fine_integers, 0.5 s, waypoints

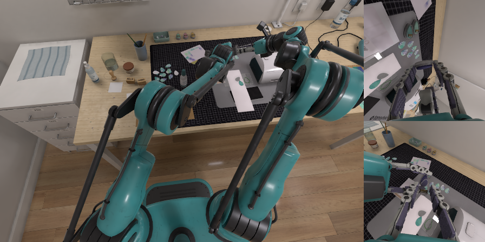R 715 -372 928, 63 43 -65, 49 -87 -10, 31. L 753 -340 889, 70 -44 -56, 67 14 73, 49. Camera 40 -11 1513, 48 -6 -88, -12 -99 0
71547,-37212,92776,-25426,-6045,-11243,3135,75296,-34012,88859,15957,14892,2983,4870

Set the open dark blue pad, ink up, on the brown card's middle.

65345,-33044,87297,-28495,-7104,-5849,2154,64733,-19671,88551,14684,17278,-1340,4330
